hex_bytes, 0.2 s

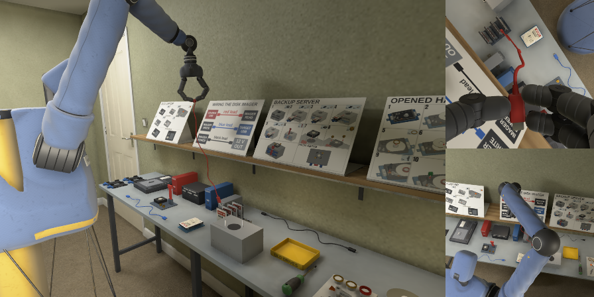R -141 4 1292, 4 100 3, -100 4 -5, 13, tips 0 -21 159, 15 11 161, -15 17 161. Base. Camera 621, 0 18 98, 100 3 0

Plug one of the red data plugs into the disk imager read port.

66991D8777CE82D4F6FF7800800800800800800800800800800800800
